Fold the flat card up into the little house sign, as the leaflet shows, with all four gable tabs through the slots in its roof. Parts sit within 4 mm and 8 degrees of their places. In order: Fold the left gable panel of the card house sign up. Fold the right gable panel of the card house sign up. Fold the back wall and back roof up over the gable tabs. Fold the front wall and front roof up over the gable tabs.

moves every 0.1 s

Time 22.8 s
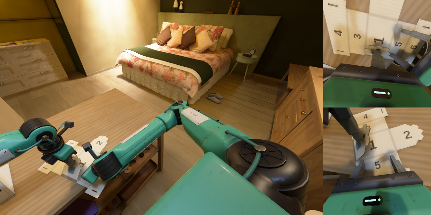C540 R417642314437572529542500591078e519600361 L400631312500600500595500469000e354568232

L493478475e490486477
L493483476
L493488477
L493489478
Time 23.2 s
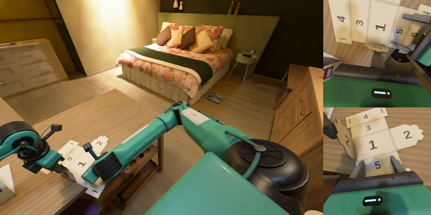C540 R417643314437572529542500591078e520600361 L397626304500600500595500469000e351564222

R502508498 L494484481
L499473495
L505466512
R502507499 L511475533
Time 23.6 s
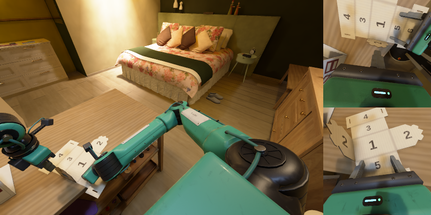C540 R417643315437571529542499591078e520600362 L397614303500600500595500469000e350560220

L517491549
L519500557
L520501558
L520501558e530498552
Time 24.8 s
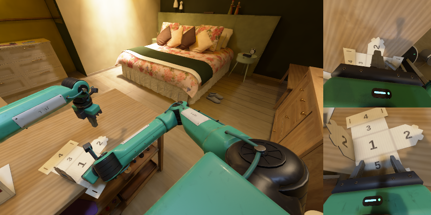C540 R417643314437572529541500591078e520600361 L414617354500600499595499469000e380560267

L500500499
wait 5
L499499499
hold
L499499499
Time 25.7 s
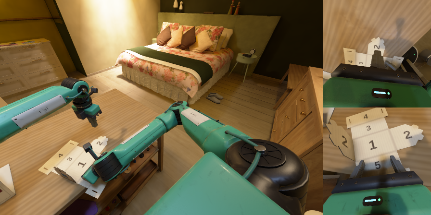C540 R417643314437572529541500591078e520600361 L414617354500600499595500469000e380560267

hold
hold
L502510504501500500500
L504522509
L506534514501501500500
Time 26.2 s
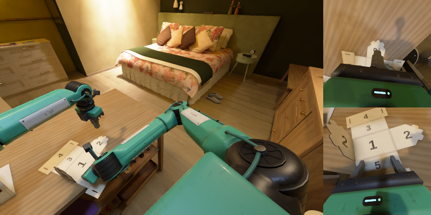C540 R417643314436572529541500591078e520600361 L415621356500600500595500469000e381562268

L507539517502501500500
L507542516
L506537512502500500500
L503530506
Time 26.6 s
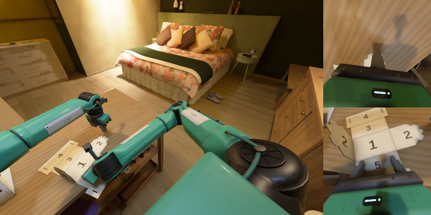C540 R417643314436572529541500591078e520600361 L418639363501600502595500468000e388571273

L500522501
L499514499
L500508498
hold
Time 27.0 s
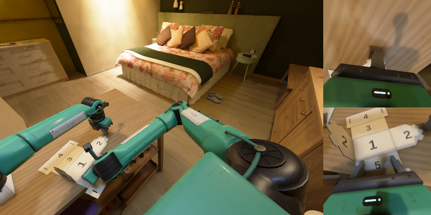C540 R417643314436572529541500591078e520600361 L417645363500600502595500468000e389575273

hold
hold
L500500499
L500501499
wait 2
L499500496
L498500494
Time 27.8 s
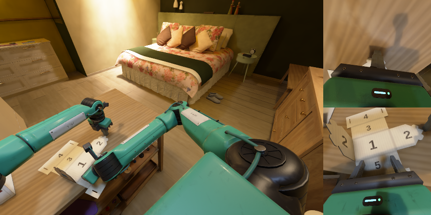C540 R417643314436572529541500591078e520600361 L417645362500600503595500468000e388575273

L498500493
L498500493
L498497494
R501507500 L499495496
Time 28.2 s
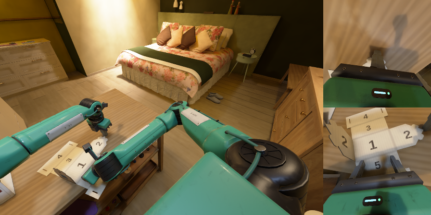C540 R417643313436572528540500592078e520600361 L417645361501600504595501468000e386575271

L501495501
L502497505
L502501504
L500505500
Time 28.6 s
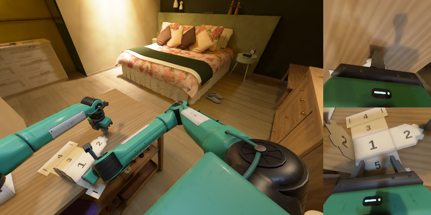C540 R417643314436572528540500592078e519600361 L417644363500600503595500468000e388575273

L498504494
L497500492
L497491492499500500500
L498482494497500501500
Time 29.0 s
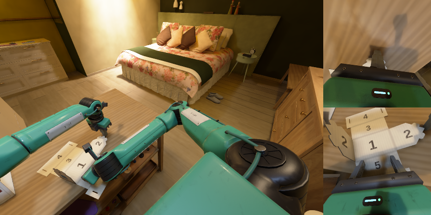C540 R417643313436572528540500592078e520600361 L417643361500600502595500468000e386574271

L498478493
L498480491
L497481489
L496481485
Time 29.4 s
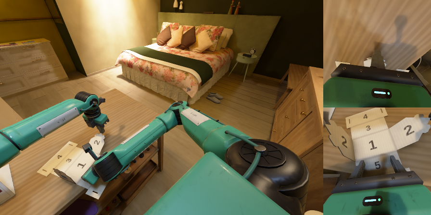C540 R417643313436572528540500592078e519600361 L416634359500600501595501468000e384570270

L494481481
L493483477
L491484473
L489487469
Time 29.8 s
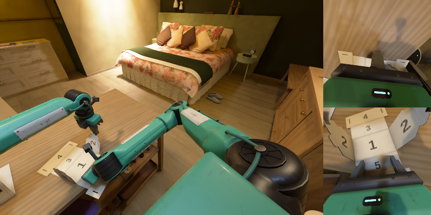C540 R417643314436572528540500592078e520600361 L413627349499600501595501468000e376565264

L487491464
L487497459
L487503460
L488509463
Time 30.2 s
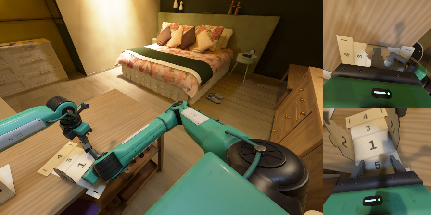C540 R417643314436572528540500592078e520600361 L407626334499600501595501468000e365564252

L489517467
L491521472
L493525478
L495527484
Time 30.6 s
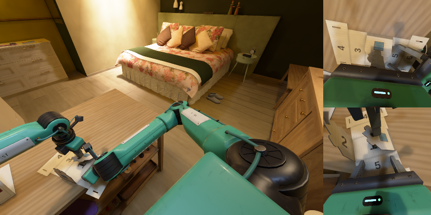C540 R418643314436572528540500592078e520600362 L404635323499600501595501468000e359568242

L497524490
L498520494499500500500
L500511498
hold
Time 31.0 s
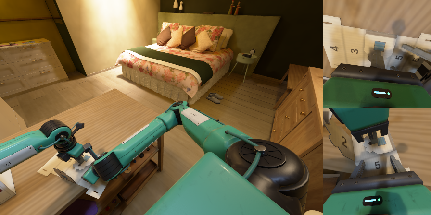C540 R418643314437572528540500592078e520600362 L403642321499600500595500468000e359572240

hold
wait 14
L501499500
L501492501
L502482504
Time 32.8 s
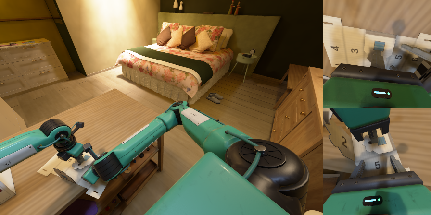C540 R418643314437572528540500592078e520600361 L403640322499600500595500468000e359572240

L503474509
L505471514
L507473520
L509478524
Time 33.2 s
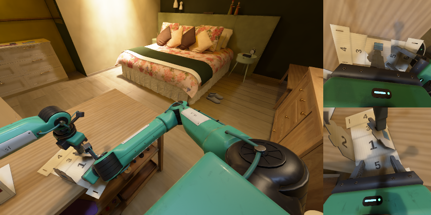C540 R417643314436572528540500592078e520600361 L405629328500600500595500468000e361567245

L508484524
L508489522
L507491520
L506489517
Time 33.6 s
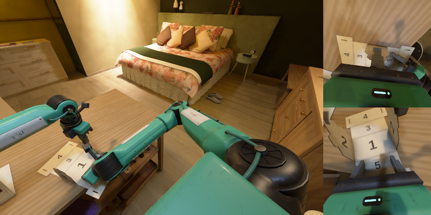C540 R417643314437572528540500592078e520600361 L408625336500600499595500468000e366564253

L504480511
L502473505
L501473501
L500480499
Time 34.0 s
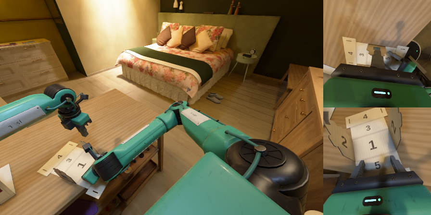C540 R417643314436572528540500592078e520600361 L409615339500600500595500468000e368560255

L500489498
L500496499
hold
hold
R501502501499501498500 L498500498500490500500
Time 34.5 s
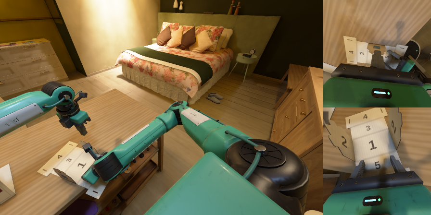C540 R417643314436572528540500592078e520600361 L409613339500600500595500468000e368558255

R499497500499500498500 L496500496500478500500
R493493500499499498500 L494500494500471500500
R484491499499497498466 L494499492500468500500e495497493
R473493499499494498500 L493499492500466500500
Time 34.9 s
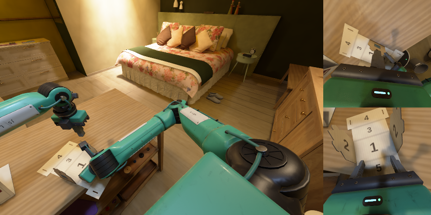C540 R415641314438574526539500592073e517598361 L407613337500600500600500505000e366557252

R467498498499492498500 L493499492500466500500
R474503499499493499500 L494500493500466500500
R485507499499496499500e492498498 L494500493500466500500
R495508499e497500499 L494500493500467500500
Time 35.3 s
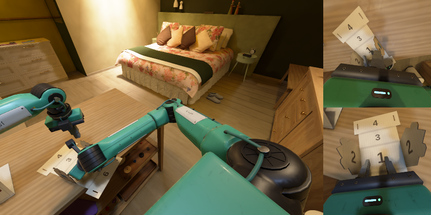C540 R404641314438576520530500595044e511596360 L404613334500600500586500551000e364556249

R499506499 L494499492500467500500
L494500492500466500500
L494500493500467500500
L495500495500471500500
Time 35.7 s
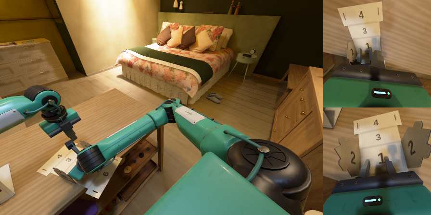C540 R403642314438576520530500595044e510596360 L402613332500600500552500585000e362556246

L496500496500477500500
L498500497500487500500
hold
hold
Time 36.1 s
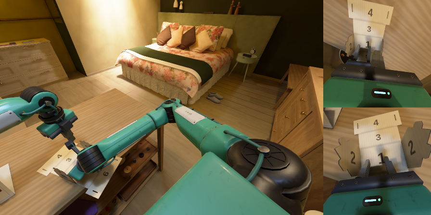C540 R403642314438576520530500595044e510596360 L400613331500600500532500595000e361557245

hold
hold
hold
R501505499 L500499499
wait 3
R501506499 L502511501500499500500
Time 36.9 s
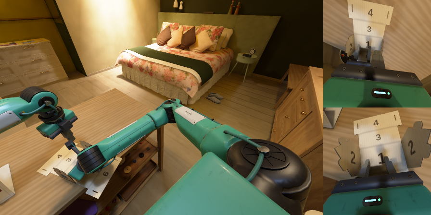C540 R403642314437575520530500595044e510596360 L400613331500600500533500595000e361557245

L503522502500498500500
L503528501
L501523501
L502514504
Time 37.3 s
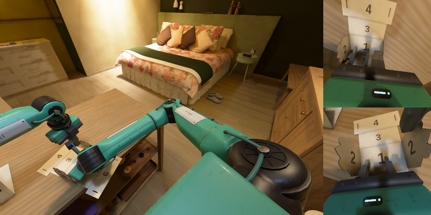C540 R403642314437575520530500595044e510596360 L401624332500600500531500595000e362562246

L502504507
L502499505
L501499501
L499499495
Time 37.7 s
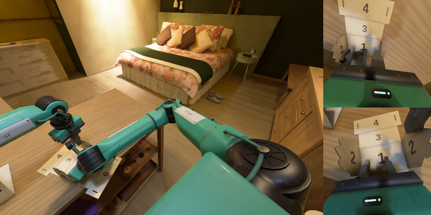C540 R403642314437575520530500595044e510596360 L402624333500600500531500595000e363562248

L497499492
L498499494
hold
hold
